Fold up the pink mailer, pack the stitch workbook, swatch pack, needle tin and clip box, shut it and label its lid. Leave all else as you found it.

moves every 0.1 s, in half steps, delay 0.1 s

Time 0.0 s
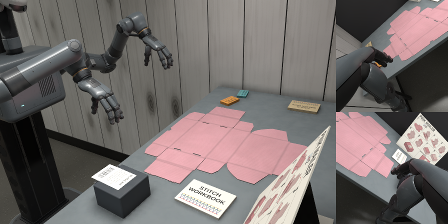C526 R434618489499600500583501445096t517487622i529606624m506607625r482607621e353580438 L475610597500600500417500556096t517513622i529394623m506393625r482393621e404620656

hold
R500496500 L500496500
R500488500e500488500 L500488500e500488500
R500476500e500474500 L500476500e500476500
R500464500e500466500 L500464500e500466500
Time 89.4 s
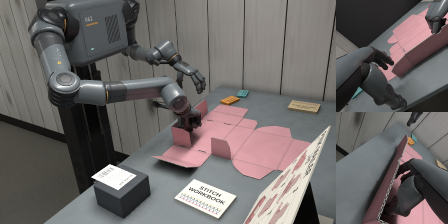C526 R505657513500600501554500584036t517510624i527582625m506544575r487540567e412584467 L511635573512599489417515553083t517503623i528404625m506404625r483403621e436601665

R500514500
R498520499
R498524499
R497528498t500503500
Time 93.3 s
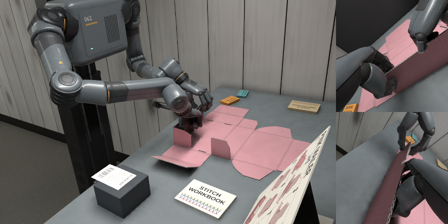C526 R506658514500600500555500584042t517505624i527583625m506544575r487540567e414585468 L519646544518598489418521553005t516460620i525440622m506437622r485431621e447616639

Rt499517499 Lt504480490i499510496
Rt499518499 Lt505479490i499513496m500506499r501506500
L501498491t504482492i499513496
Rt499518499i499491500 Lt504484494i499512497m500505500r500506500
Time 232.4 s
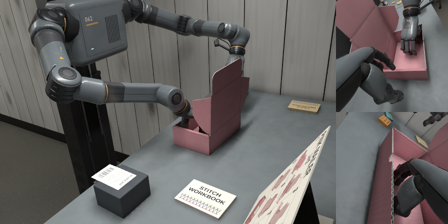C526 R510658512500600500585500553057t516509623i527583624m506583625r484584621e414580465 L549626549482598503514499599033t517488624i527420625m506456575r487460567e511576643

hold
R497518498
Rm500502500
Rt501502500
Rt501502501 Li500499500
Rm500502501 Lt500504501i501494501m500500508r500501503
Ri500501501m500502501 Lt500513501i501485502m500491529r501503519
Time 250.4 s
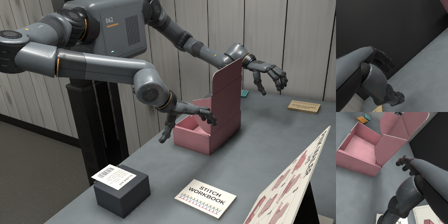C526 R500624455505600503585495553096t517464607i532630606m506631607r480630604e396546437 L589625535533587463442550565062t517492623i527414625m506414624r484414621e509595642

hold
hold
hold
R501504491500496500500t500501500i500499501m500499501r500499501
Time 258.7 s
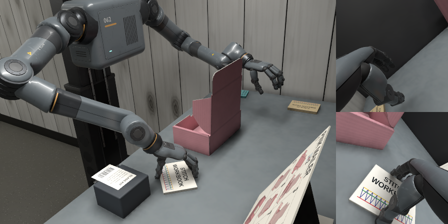C526 R490658453501600505599498517096t517488622i529603624m506604624r482603621e390565442 L587625539533587463441550564062t517492623i527414625m506414624r484414621e505594645

R512506486 B491500505
R513504485i501500500 L502500501 B490500505
R514504483499502502500 L500500503 B489500506
R514504480 L500500503 B488500506
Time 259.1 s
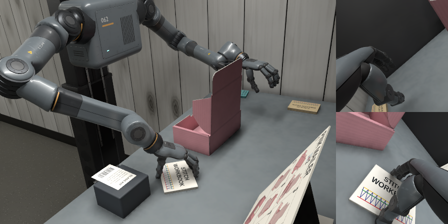C526 R491658453501600505599498517096t517487622i529603624m506605624r482603621e390565443 L584625544534587464440550563062t517492623i527414625m506414624r484414621e500595649

R514504480500502500500 L500500503 B487500506
R515504479500502500500 B486500506
R516504477 B486500506
R516504477499502502500 L502500501 B485500507
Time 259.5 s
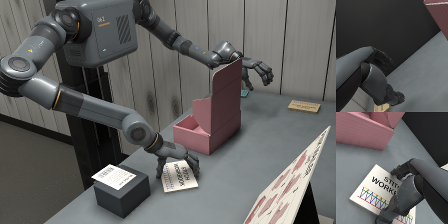C526 R491658454501600506598498517096t517488622i529604624m506605624r482603621e391564446 L579625551535587464439550562062t517492623i527414625m506414624r484414621e493594654

R519504477499504502500 B484500507
R519504477 L500500503 B484500508
R517504475500502500500 B484500508
R517504475500502500500 L500500503500498500500 B484500508
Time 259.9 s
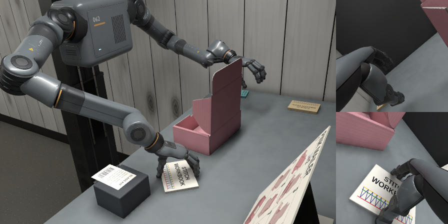C526 R491658454501600505598498517096t517488622i529604624m506605624r482603621e391564449 L574625559536587465438550560062t517492623i527414625m506414624r484414621e486594660

R518504474t500510503r500498501 B483500508
R517504473499504502500 B483500508
R517504473 B483500508
R518504474500502500500 B483500508
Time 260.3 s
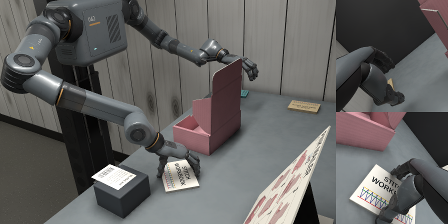C526 R491658454501600505599498517096t517488622i529604624m506605624r482603621e392564452 L568625567537587466436550558062t517492623i527414625m506414624r484414621e477595665

R517506473500502500500t500508502r500499500 L501502498 B483500508
R517506473500504500500t500506502 B483500508
R517504473m500499500 B483500508
R516504474499502502500t501509502 B483500508
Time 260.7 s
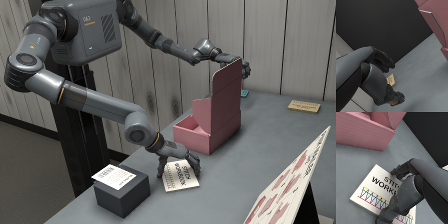C526 R492658454502600505598498517096t517487622i529604624m506605624r482603621e392565455 L563625574537587467435550557062t517492623i527414625m506414624r484414621e470595669

R514504476499504502500t501510503m500498501r500498501 B484500507
R514504476t501509503 L501500498 B485500507
R514504476500502500500t501509503i500498501 B485500507
R514506476500502500500r500498500 B486500507
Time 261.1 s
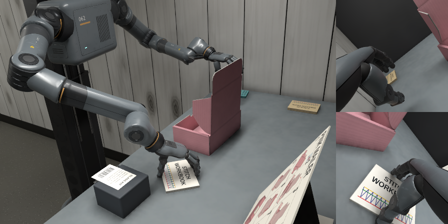C526 R491658454501600505598498517096t517488622i529604624m506605625r482603621e392567460 L556625581538587468433550555062t517492623i527414625m506414624r484414621e460595675

R513504478t500508502i500499500r500499500 L500500497 B487500506
R512506479500502500500t500507502m500498500 L501500496500502500500 B487500506
R512506479500504500500t500506502 B487500506
R508504481t500510502i500497501r500498501 B489500506
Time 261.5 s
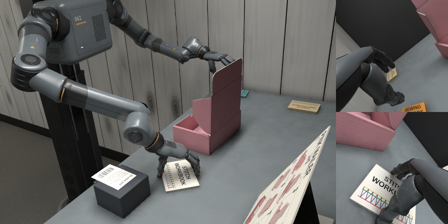C526 R491658454502600505598497517096t517488622i529605624m506606624r482604621e391568463 L551625587539587468433550555062t517492623i527414625m506414624r484414621e454594679

R508504481500502503500 B490500505
R507506483 L501502496 B490500504
R506506485500502500500t501508503 L502502494 B491500503
R503506485m499497500 L501500496 B493500503
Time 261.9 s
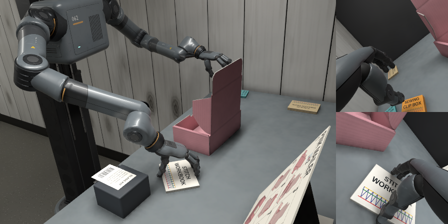C526 R491658454501600505598498517096t517490622i529605624m506606624r482604621e392569466 L547625590539587469432550554062t517492623i527414625m506414624r484414621e449595682

R502506487500502500500m499496501 L501500496 B494500503
R504506488r500499500 B494500502
R502506490t501505502i500498501 B495500501
R499506492499502502500t501504501m499497501 L500500497500502500500 B497500501
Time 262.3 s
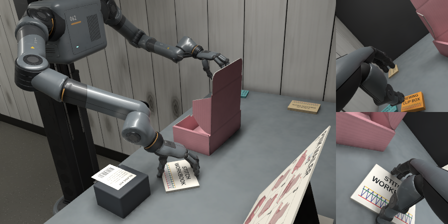C526 R491658454502600505598497517096t517491623i529605624m506607624r482604621e391570468 L545625592539587469431550553062t517492623i527414625m506414624r484414621e446595683

R496508492t500502501 L501500496
R497508493i500498501 B499500500
R496508495t500501500 L501502496
R495506494i500499500
